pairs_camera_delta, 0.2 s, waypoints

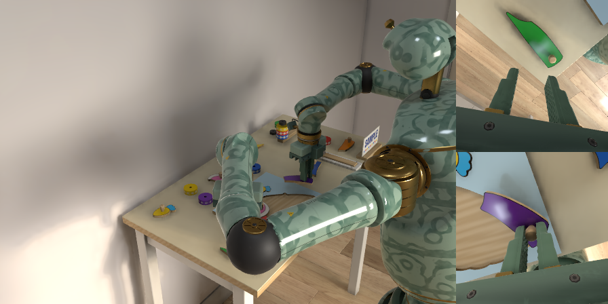R 237 70 1397, 3 87 49, 75 -34 57, 13. L 26 182 1105, 3 87 48, 99 4 -14, 35. Base. Camera 826, -3 -87 -49

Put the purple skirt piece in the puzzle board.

R: position x=+6 y=+30 z=-22 rotation rx=+0.2 ry=+6.1 rz=+3.4 grip=-4
